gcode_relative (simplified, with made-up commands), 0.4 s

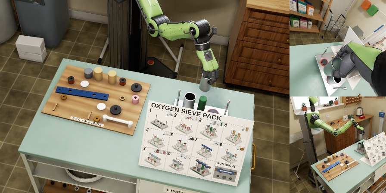R 688 -264 226, -1 0 -100, 96 -29 -1, 44, tips 15 16 124, 24 75 125, 5 74 125, -10 43 56. Base. Camera 1307 -1297 1500, -44 46 -78, 68 73 4

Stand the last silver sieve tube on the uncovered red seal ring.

G91 G1 X56.2 Y3.4 Z-17.2 A0.4 B0.0 C3.4 S29.5
